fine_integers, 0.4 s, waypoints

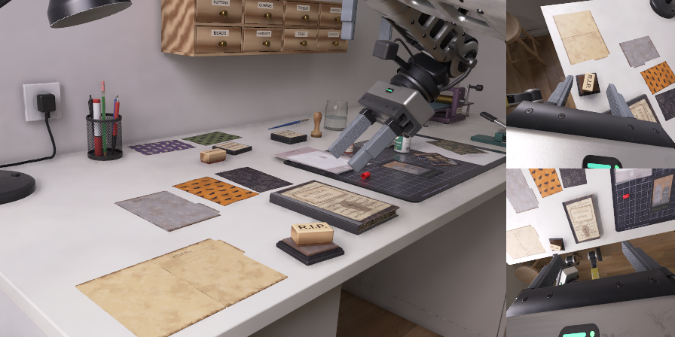R 527 -184 322, 0 0 -100, 0 -100 0, 110. L 427 -6 154, 35 58 -73, 85 -52 0, 62. Camera 29 611 343, 66 -69 -29, -71 -70 5
52733,-18379,32249,-31410,-2,-8,11000,42689,-569,15403,-22962,-12854,-9005,6223

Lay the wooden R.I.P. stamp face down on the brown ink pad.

done
